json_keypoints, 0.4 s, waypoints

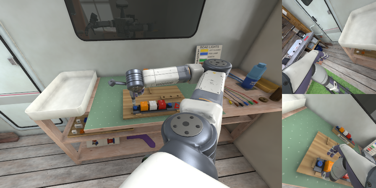R 374 -463 130, 1 0 -100, 48 -87 1, 60, tips 15 9 124, 24 85 125, 6 84 125, -10 41 65, -22 39 58. L 625 2 258, 0 0 -100, -100 0 0, 96, tips 15 12 123, 21 -106 124, 4 -106 125, -13 -107 122, -28 -104 102. Base. Head -59 39. Camera 95 -74 552, 40 -67 -63, -86 -52 0
{"right": {"points": [373.4, -463.0, 249.9, 354.5, -428.4, 129.7, 393.4, -498.6, 130.2], "thumb": [14.8, 9.2, 124.0], "index": [24.0, 84.6, 125.2], "middle": [6.0, 84.3, 125.2], "ring": [-9.8, 40.6, 65.3], "little": [-22.0, 39.5, 58.2]}, "left": {"points": [625.3, 2.1, 377.7, 567.2, 2.1, 257.7, 683.2, 2.1, 257.6], "thumb": [15.1, 12.0, 123.1], "index": [21.1, -105.7, 124.2], "middle": [4.0, -106.2, 125.3], "ring": [-12.5, -106.9, 121.6], "little": [-28.1, -104.4, 102.2]}, "base": [0.0, 0.0, 0.000], "head": [-1.026, 0.675]}

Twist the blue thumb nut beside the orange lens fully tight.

{"right": {"points": [354.7, -438.2, 301.9, 329.3, -406.3, 182.1, 378.7, -470.1, 181.8], "thumb": [14.3, 9.0, 124.6], "index": [24.2, 85.2, 125.4], "middle": [5.3, 84.4, 125.3], "ring": [-9.8, 40.5, 64.7], "little": [-21.8, 39.6, 59.1]}, "left": {"points": [625.0, 2.3, 377.9, 567.0, 2.2, 257.9, 683.0, 2.3, 257.9]}, "base": [0.0, 0.1, 0.000]}
